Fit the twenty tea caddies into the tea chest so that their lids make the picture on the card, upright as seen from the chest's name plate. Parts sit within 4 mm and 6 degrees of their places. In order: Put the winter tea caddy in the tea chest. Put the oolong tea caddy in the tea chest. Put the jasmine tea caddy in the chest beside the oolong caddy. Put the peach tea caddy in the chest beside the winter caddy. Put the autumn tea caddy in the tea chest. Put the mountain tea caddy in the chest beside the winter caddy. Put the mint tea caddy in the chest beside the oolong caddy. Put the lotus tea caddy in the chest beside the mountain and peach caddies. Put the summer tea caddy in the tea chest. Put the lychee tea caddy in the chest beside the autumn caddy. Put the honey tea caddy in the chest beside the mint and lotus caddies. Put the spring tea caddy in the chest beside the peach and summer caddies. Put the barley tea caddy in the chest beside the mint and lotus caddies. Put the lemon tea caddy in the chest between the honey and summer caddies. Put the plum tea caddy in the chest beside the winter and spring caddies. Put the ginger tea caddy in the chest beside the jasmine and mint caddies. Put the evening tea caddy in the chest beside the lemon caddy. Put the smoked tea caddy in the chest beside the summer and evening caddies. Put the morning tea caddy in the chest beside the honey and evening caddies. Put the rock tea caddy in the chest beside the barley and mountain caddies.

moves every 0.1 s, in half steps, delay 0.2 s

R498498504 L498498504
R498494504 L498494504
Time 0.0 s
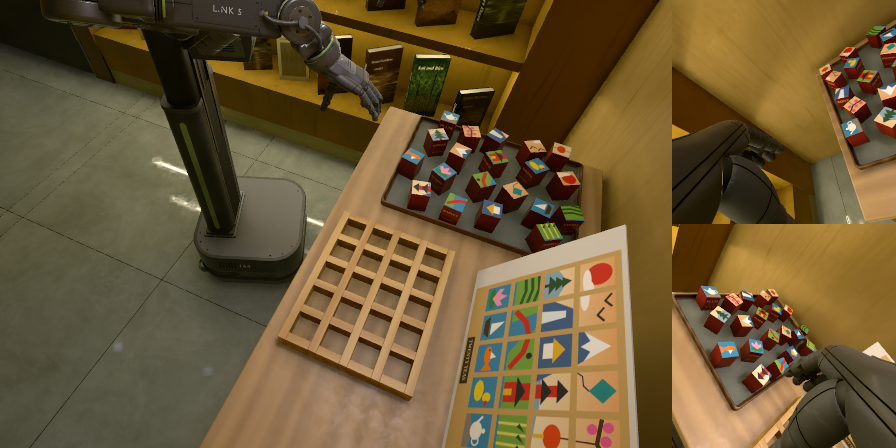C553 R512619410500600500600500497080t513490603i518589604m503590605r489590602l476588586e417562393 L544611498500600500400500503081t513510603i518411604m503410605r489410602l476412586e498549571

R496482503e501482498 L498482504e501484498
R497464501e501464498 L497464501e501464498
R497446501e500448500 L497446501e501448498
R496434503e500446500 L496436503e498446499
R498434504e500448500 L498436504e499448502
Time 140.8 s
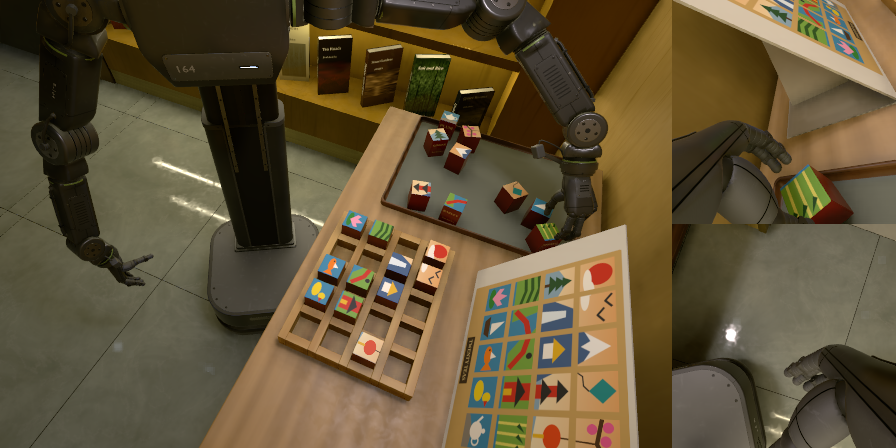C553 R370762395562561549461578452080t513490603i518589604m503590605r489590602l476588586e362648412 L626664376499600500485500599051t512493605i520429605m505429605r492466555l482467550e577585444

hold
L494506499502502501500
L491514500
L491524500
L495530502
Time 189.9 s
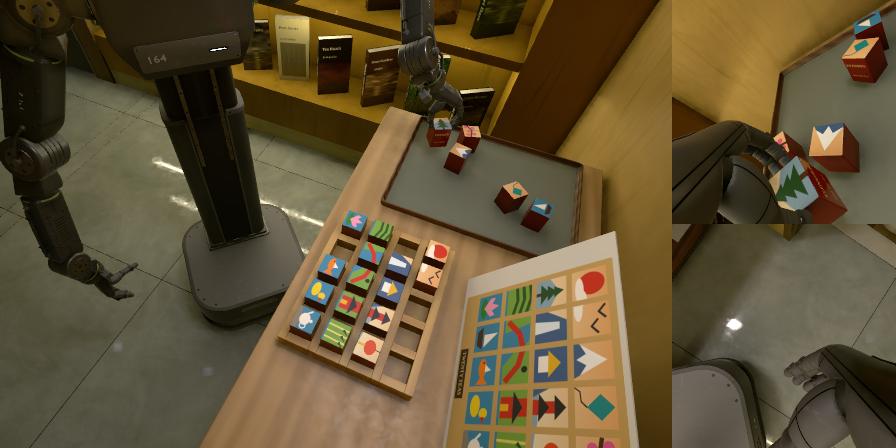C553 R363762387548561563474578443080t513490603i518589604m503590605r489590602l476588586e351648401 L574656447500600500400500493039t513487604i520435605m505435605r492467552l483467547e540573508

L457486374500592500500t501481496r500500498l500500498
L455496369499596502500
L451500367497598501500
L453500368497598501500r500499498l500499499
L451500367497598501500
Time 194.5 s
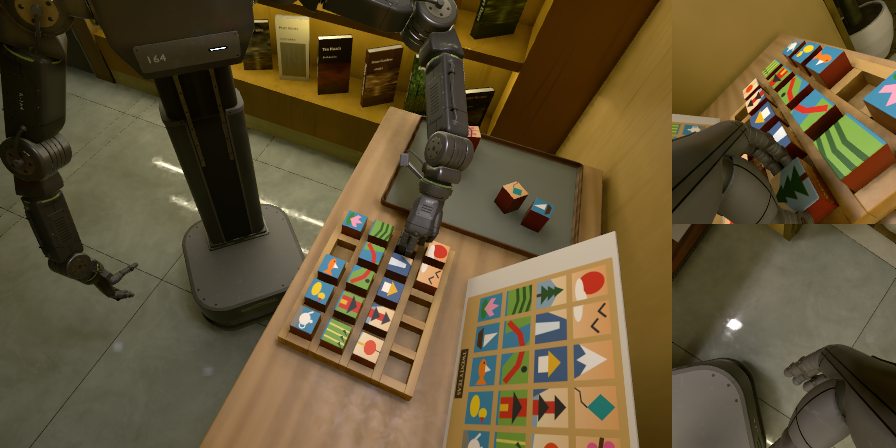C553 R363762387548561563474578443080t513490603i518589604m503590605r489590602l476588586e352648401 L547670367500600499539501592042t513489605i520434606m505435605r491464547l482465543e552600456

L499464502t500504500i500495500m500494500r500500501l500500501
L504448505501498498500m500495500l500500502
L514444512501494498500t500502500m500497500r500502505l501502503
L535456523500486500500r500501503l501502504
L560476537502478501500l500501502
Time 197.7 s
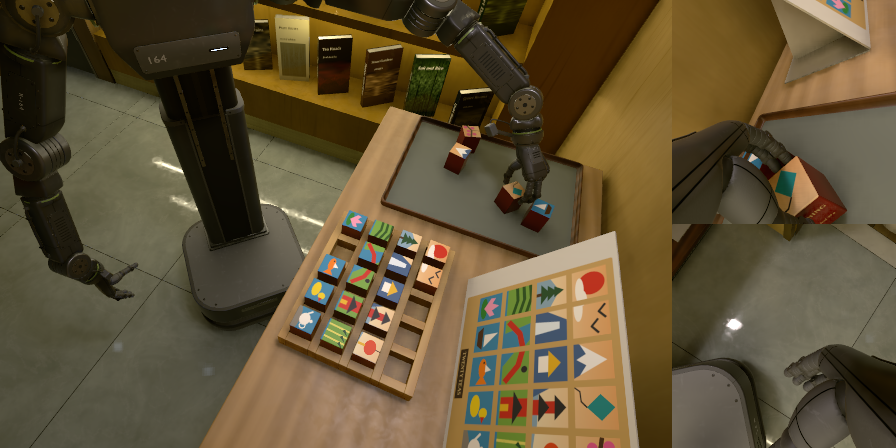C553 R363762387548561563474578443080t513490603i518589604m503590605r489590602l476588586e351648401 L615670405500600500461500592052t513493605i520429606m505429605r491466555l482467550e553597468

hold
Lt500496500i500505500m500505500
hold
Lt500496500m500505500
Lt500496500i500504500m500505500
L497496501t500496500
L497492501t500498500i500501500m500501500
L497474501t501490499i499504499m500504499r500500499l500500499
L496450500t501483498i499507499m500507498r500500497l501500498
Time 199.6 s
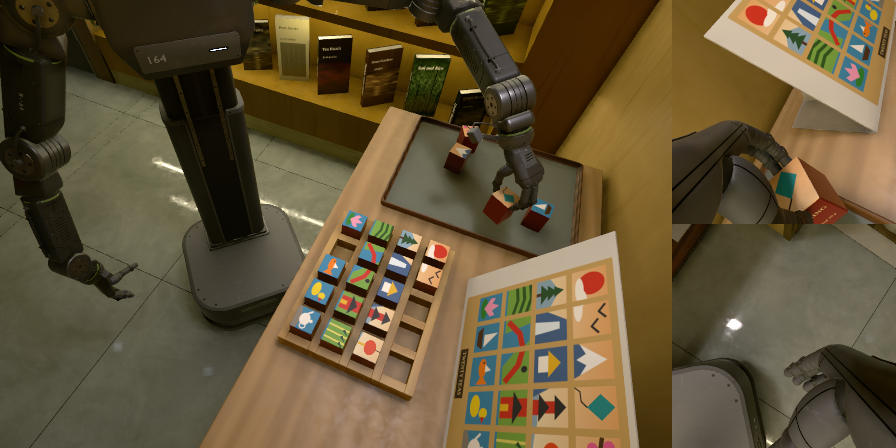C553 R363762387548561563474578443080t513490603i518589604m503590605r489590602l476588586e351648401 L593650380500600501441499581039t513488604i520436605m505436605r492466550l482467545e554589467

L396496378498468499500
L396498378498468499500
L396498378500470500500e452516362
L396498378500470500500t500482497i500509498r500499499l500499500
L397498379500470500500
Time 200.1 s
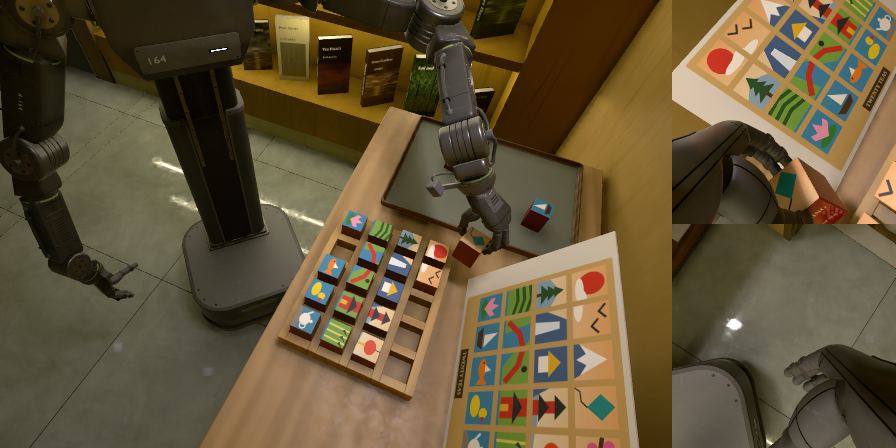C553 R363762387548561563474578443080t513490603i518589604m503590605r489590602l476588586e351648401 L572650352500600500424500565039t513488604i520436606m505436605r492465548l482466543e551594443

L400504382498470499500
L409522394498472499500t501483497i499508499
L422544413498476499500
L448556445
L472554471498492499500
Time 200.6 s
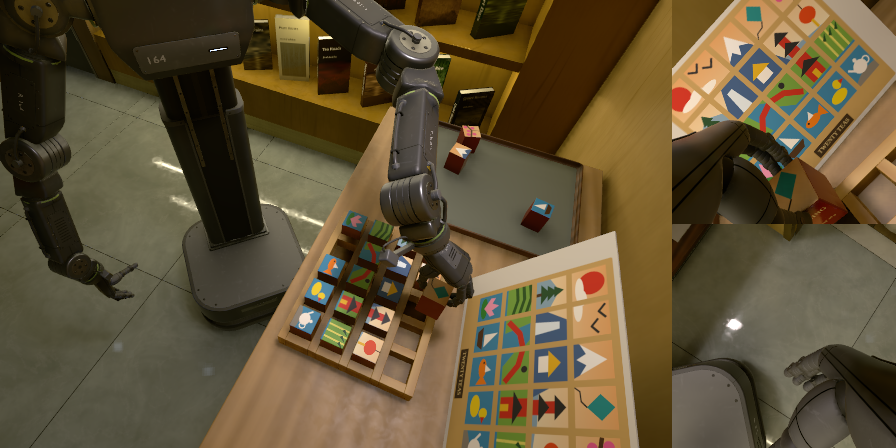C553 R363762386548561563474578443080t513490603i518589604m503590605r489590602l476588586e352648401 L550651325500600500411500546039t512488604i520436605m505436605r492464547l482465543e534597412

L492538493
hold
hold
hold
hold
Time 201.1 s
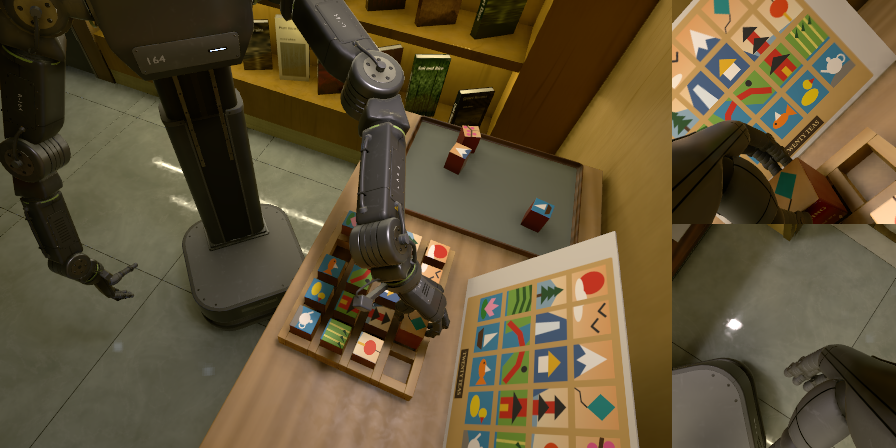C553 R363762387548561563474578443080t513490603i518589604m503590605r489590602l476588586e352648401 L543661317500600500408500539039t512488604i520436605m505436605r492464547l482465543e520602402

hold
hold
L502498505
Lt502484498m500508498
L502498505
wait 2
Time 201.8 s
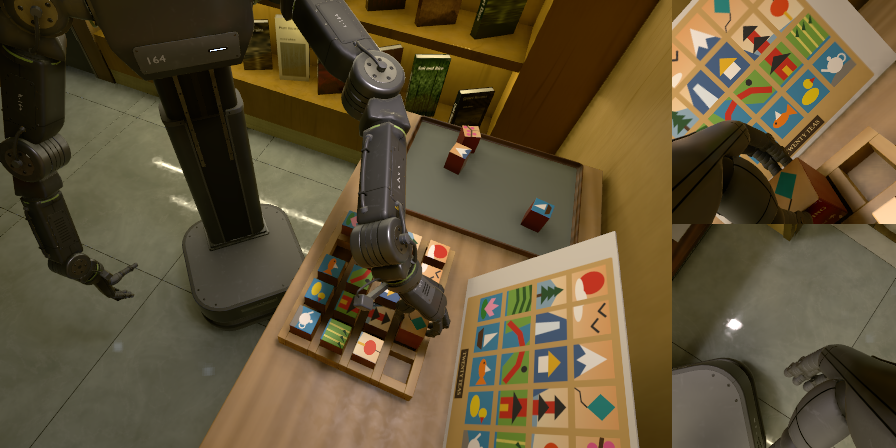C553 R363762387548561563474578444080t513490603i518589604m503590605r489590602l476588586e352648401 L543661318500600500408500539039t512488605i520436605m505436605r492464547l482465543e521602403

hold
L499500502t501484497
L499502502
L499506502
L499508502
L501510503
L501510503t501482497
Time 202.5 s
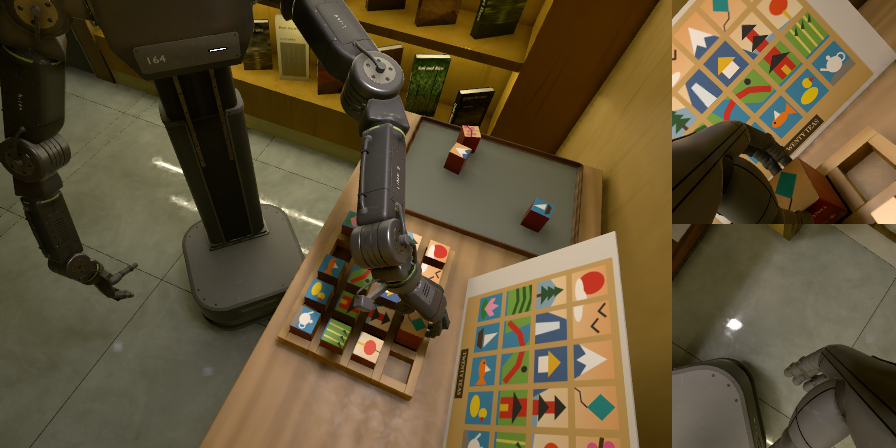C553 R363762387548561563474578444080t513490603i518589604m503590605r489590602l476588586e352648401 L543662318500600500408500539039t513488605i520436605m505436605r492464547l482465543e520602402

L501512503
L500512504
L498512504500500500500
L500512504
L501512503
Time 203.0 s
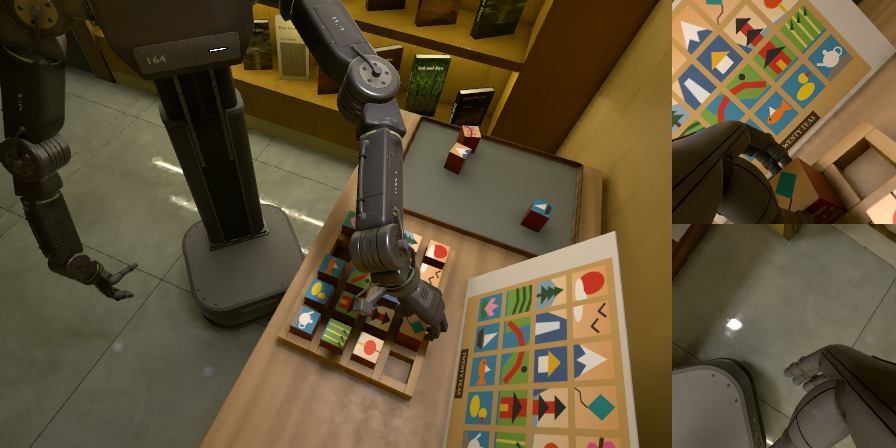C553 R363762387548561563474578444080t513490603i518589604m503590605r489590602l476588586e352648401 L543665318500600500408500539039t513488605i520436605m505436605r492464547l482465543e519604402

L501512503
L501512503
L500512504
L500512504
L500510504
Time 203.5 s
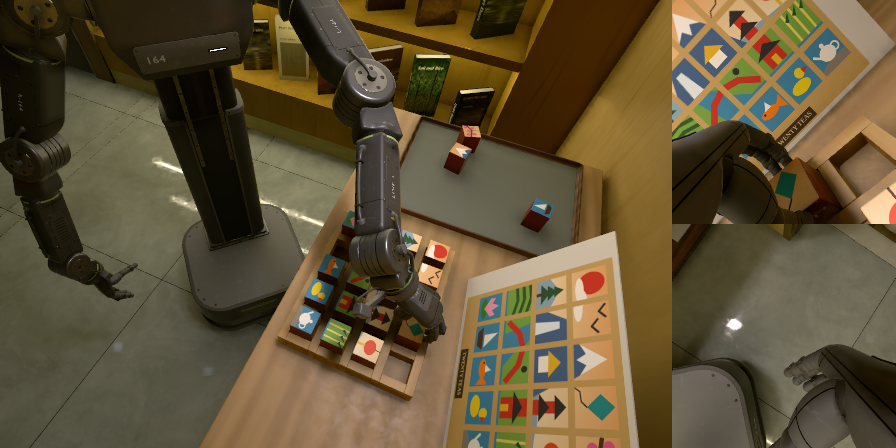C553 R363762387548561563474578444080t513490603i518589604m503590605r489590602l476588586e352648401 L543668317500600500408500539039t513488605i520436605m505436605r492464547l482465543e517605401

L501506503
hold
hold
hold
Lt500491499i500505499m500505499
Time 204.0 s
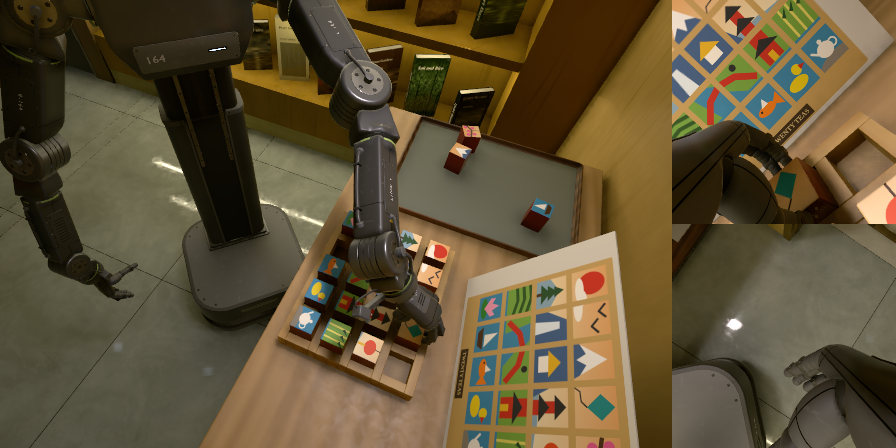C553 R363762387548561563474578443080t513490603i518589604m503590605r489590602l476588586e352648401 L543670318500600500408500539039t513488605i520436605m505436605r492464547l482465543e516606401

L500500504t500499500i500501500m500501500
L500498504t500501500i500499500m500499500
L500494504t500501500i500498500m500498500
L500478504t500502500i500498500m500498500
L502458505t500502500i500497500m500497500e524476506
L510438515500498500500t500504500i500495500m500495500r500501502l500501502
L525434529500496500500t500502500r500501505l500501503
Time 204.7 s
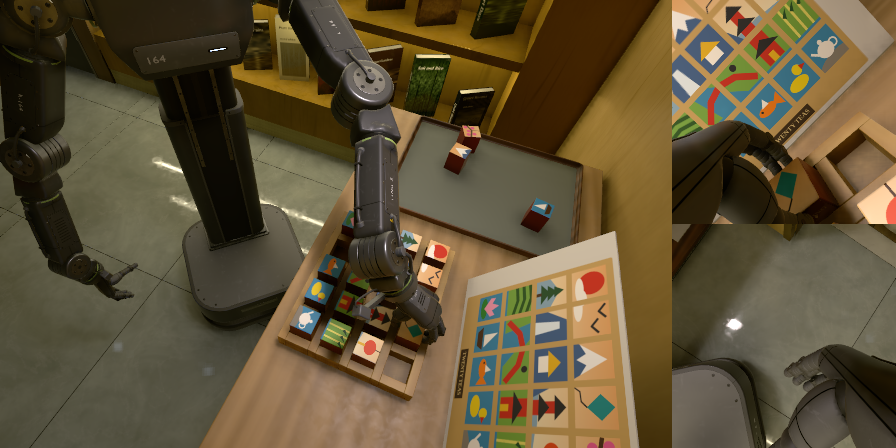C553 R363762386548561563474578444080t513490603i518589604m503590605r489590602l476588586e352648401 L543669318500600500408500539044t512490605i520434605m505433605r492464547l482465543e517605401

L547450555500492500500r500501504
L569472578500488500500l501501504
L585490603502484501500r500500502
L596498618502482501500l500500503e583490595
L597498627502478501500r500500502e578476599
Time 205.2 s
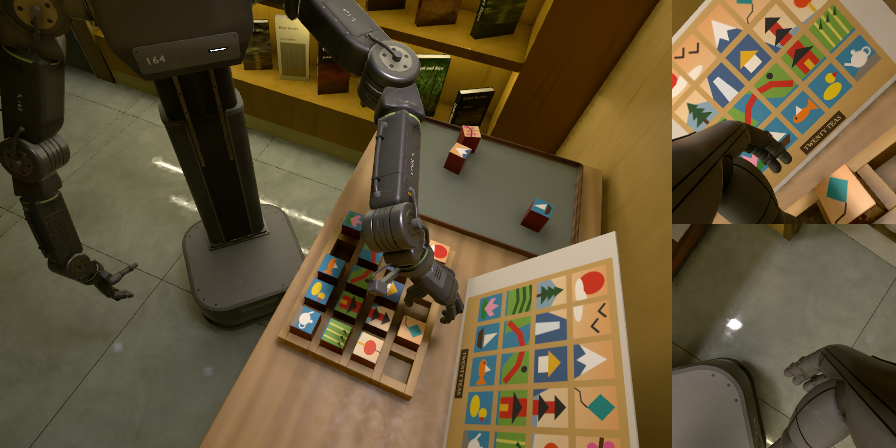C553 R363762387548561563474578444080t513490603i518589604m503590605r489590602l476588586e351648401 L550658325501600500406501535051t512493605i520429605m505429605r492466551l482467547e530600409

L594500633499476502500e571472604
L589498634499474502500r500500502e560466599
L584500639502472501500e550470597
L581500641502470501500e541474602
L577500644502468501500r500501501e533482604
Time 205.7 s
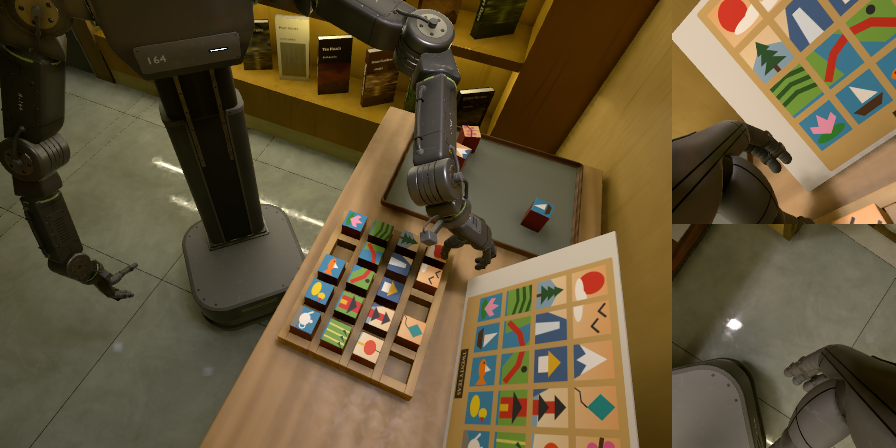C553 R363762387548561563474578443080t513490603i518589604m503590605r489590602l476588586e352648401 L572658355500600499402500518051t512493605i520429605m505429605r492466554l482467550e549594436

L571500645500466500500e525486600
L566498647500462500500e518484601
L559498648500460500500e511482597
L554498652502460501500
L547498653502458501500
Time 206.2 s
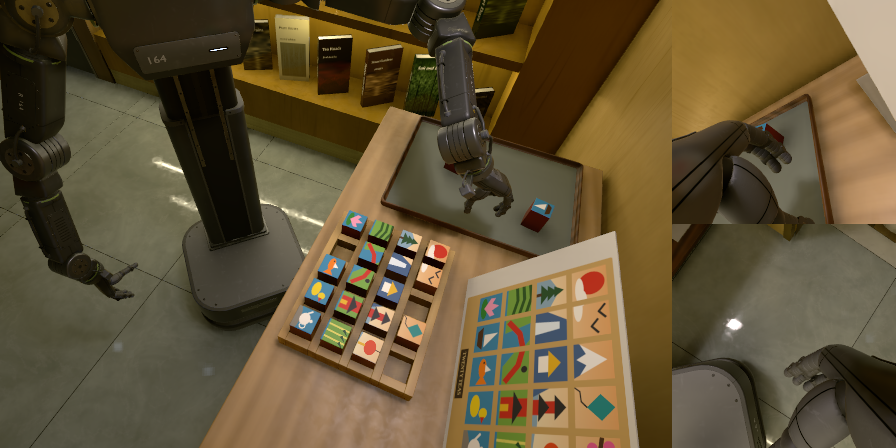C553 R363762387548561563474578443080t513490603i518589604m503590605r489590602l476588586e351648401 L587658383500600499400500495051t512493605i520429605m505429605r492467556l482467550e554591455

L543498655502456501500
L537498654500454500500
L531498658500452500500
L525498656502450501500
L519498658503450499500
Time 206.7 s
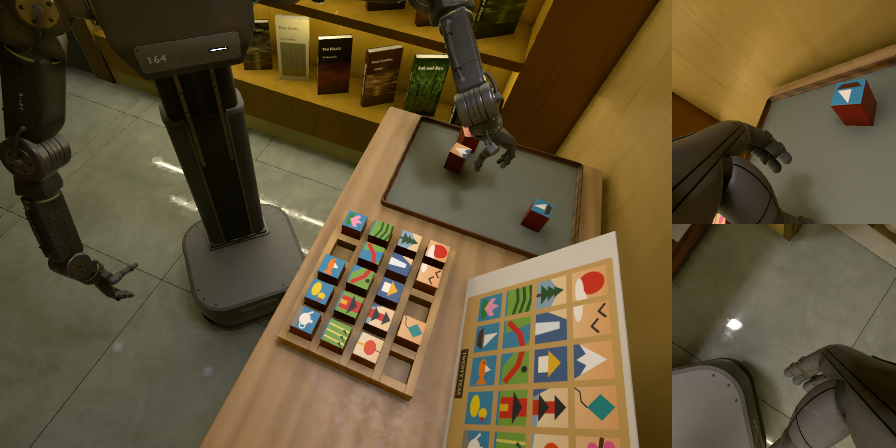C553 R363762387548561563474578443080t513490603i518589604m503590605r489590602l476588586e352648401 L598658420500600499408500461051t512493605i520429605m505429605r492467556l482467550e553585480

L514498660503448499500
L509498660500446500500
L502498660500444500500
L496498659500444500500
L490498661502444501500e475454541
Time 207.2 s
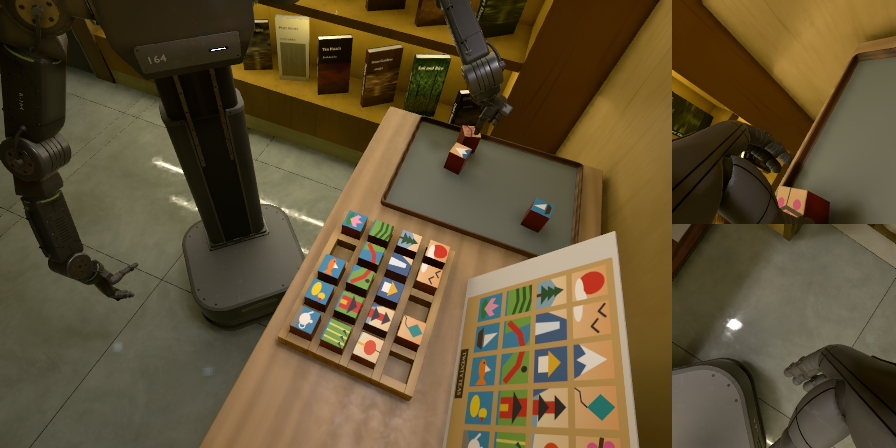C553 R363762387548561563474578443080t513490603i518589604m503590605r489590602l476588586e352648401 L602658451500600500427500431051t512493605i520429605m505429605r492467556l482467550e549580493

L486498661502442501500e479440527
L482496659502440501500e482440517
L480496655502440501500
L479502641500446500500
L477512622500452500500
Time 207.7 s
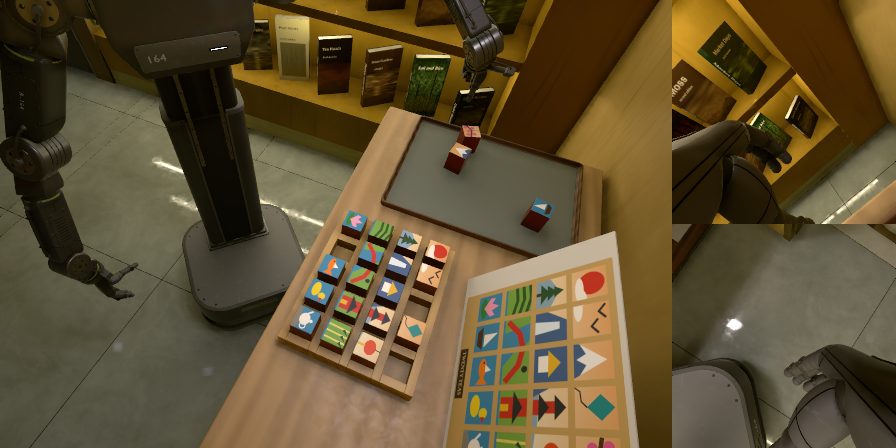C553 R363762387548561563474578443080t513490603i518589604m503590605r489590602l476588586e352648401 L600658486500600500463500407051t512493605i520429605m505429605r492467556l482467550e543570502

L480522587501466498500
L487526557503478499500
L492520527502488501500
hold
hold
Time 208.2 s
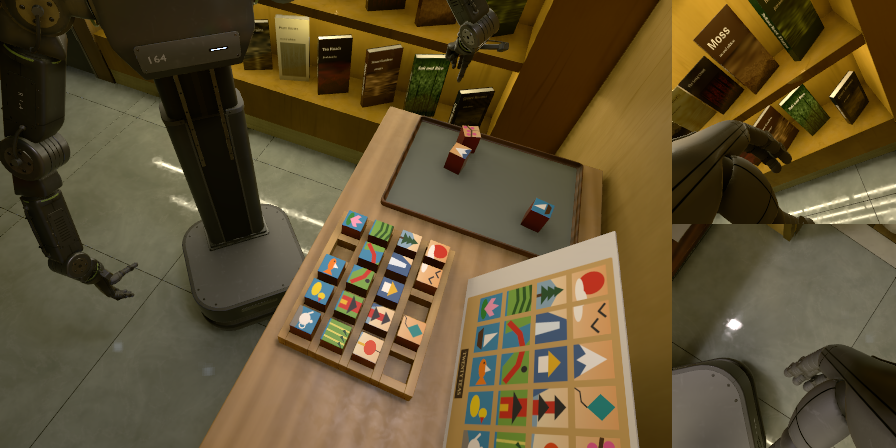C553 R363762387548561563474578443080t513490603i518589604m503590605r489590602l476588586e351648401 L596661510500600499495499400051t512493605i520429605m505429605r492467556l482467550e541567505

hold
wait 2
L496500498
hold
L496500498
L496498498
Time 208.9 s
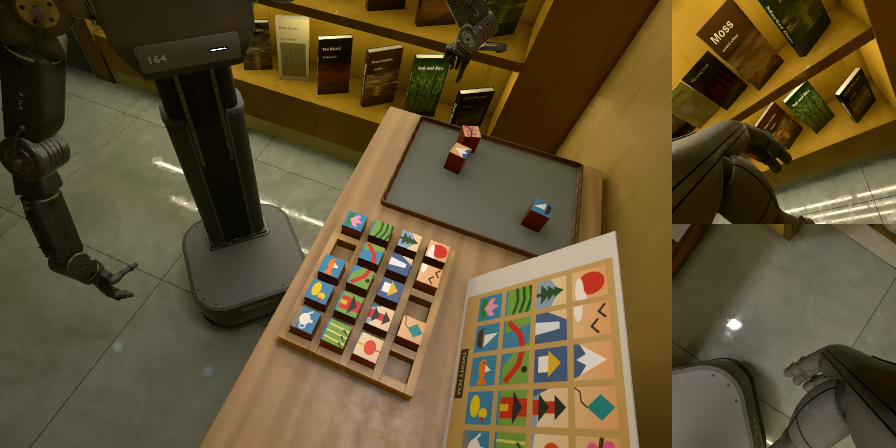C553 R363762387548561563474578443080t513490603i518589604m503590605r489590602l476588586e351648401 L596663512500600500498500400051t512493605i520429605m505429605r492467556l482467550e542568504

hold
hold
hold
B502499500
B511496500
B524492500
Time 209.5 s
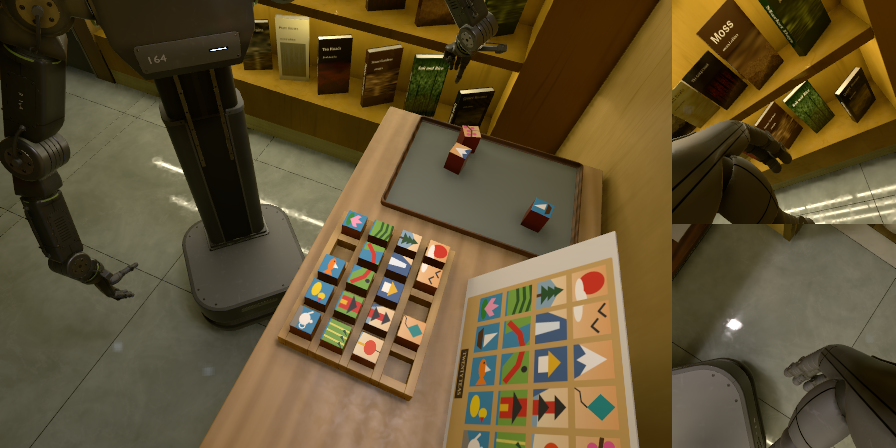C553 R363762387548561563474578443080t513490603i518589604m503590605r489590602l476588586e351648401 L595663511500600500498500400051t512493605i520429605m505429605r492467556l482467550e542568504

B537487501
B548483501
B556480501
B560478501
B560478501
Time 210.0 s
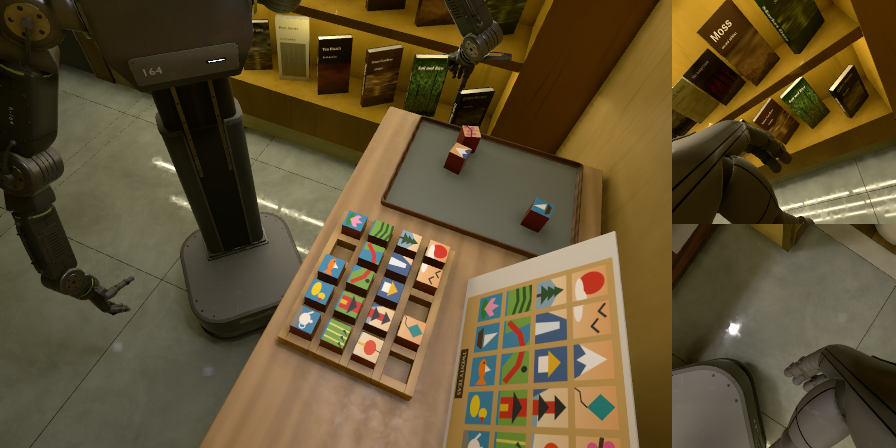C553 R364761372548561563474578443080t513490603i518589604m503590605r489590602l476588586e352648386 L596663497500600500498500400051t512493605i520429605m505429605r492467556l482467550e542568490

B558479501
B552481501
B543484501
B532488501
B519493500
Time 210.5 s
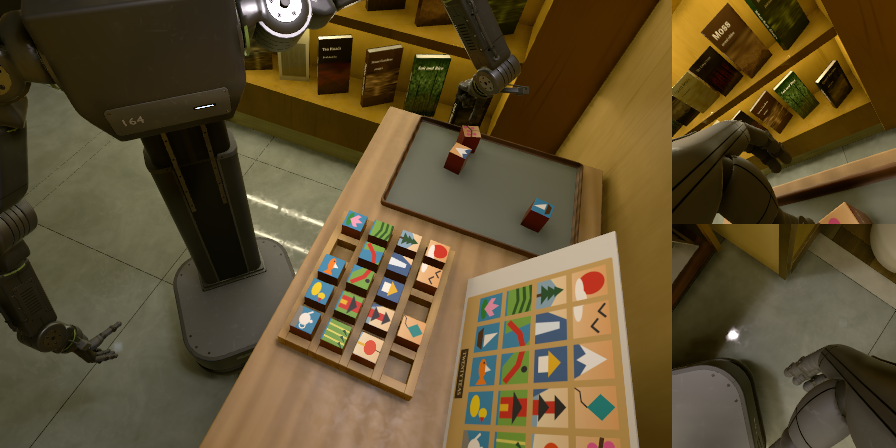C553 R366762339548561563475578443080t513490603i518589604m503590605r489590602l476588586e353648353 L597663465500600500498500400051t512493605i520429605m505429605r492467556l482467550e543568458

hold
hold
hold
hold
hold
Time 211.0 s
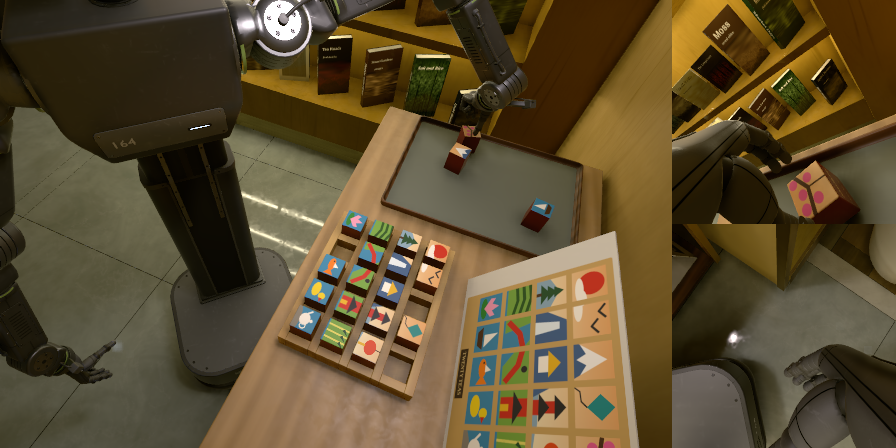C553 R366762330548561563475578443080t513490603i518589604m503590605r489590602l476588586e353648344 L597663456500600500499500400051t512493605i520429605m505429605r492467556l482467550e544568449

hold
hold
hold
hold
L504512502
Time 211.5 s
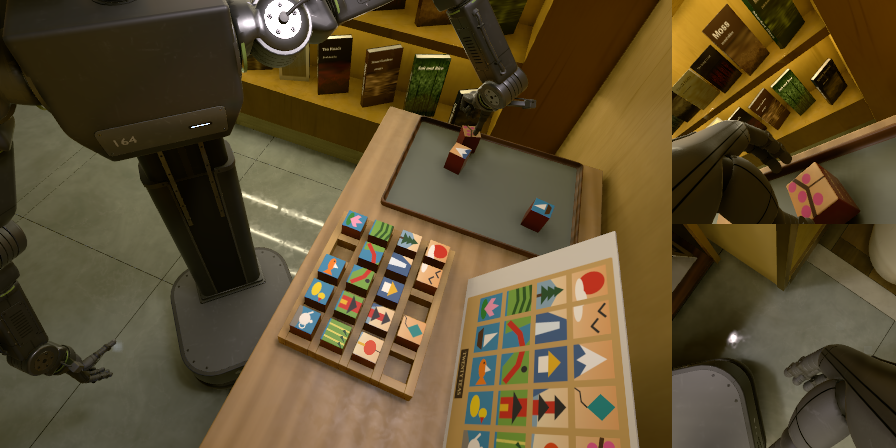C553 R366762330548561563475578443080t513490603i518589604m503590605r489590602l476588586e354648344 L597663456500600500499500400051t512493605i520429605m505429605r492467556l482467550e544568449

L508524502500502500500
L509536500
L504536500
L500526500
L497512501
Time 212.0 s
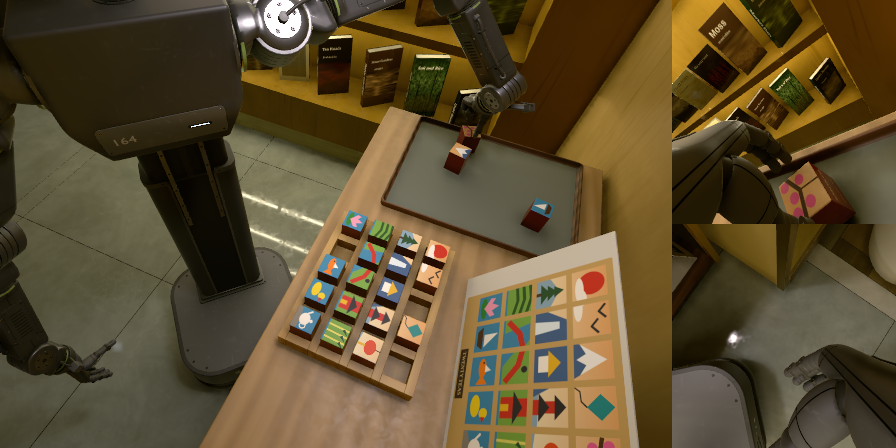C553 R366762330548561563475578443080t513490603i518589604m503590605r489590602l476588586e354648344 L599666456500600500498500400051t512493605i520429605m505429605r492467556l482467550e545571447

hold
hold
hold
Lt500498500i500503500m500503500
Lt500495500i500505500m500505500
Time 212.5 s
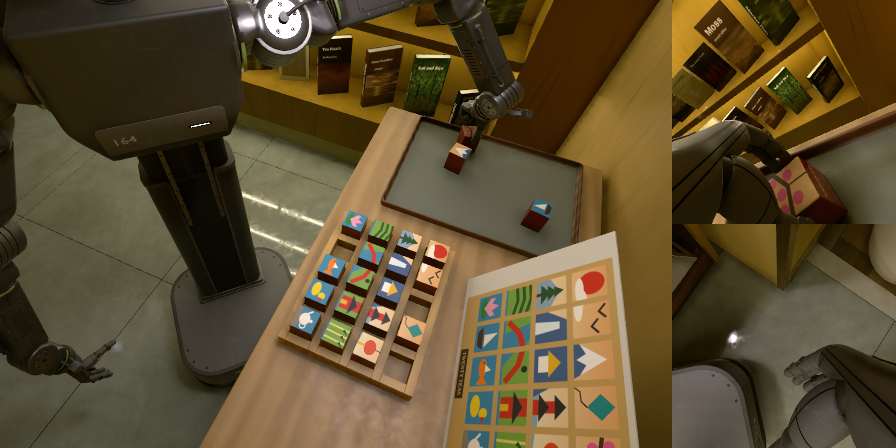C553 R366762330548561563475578443080t513490603i518589604m503590605r489590602l476588586e354648344 L599670456500600500498500400051t512493605i520429605m505429605r492467556l482467550e547573445

Lm500505500
Lt500496500i500505500m500505500
Lt500496500i500504500m500504500
L498494499t500497500i500501500m500501500
L498476499t501490499i499504500m500504499r500499498l501500499
L497452501t501483497i499507499m500507498r500500497l501500498
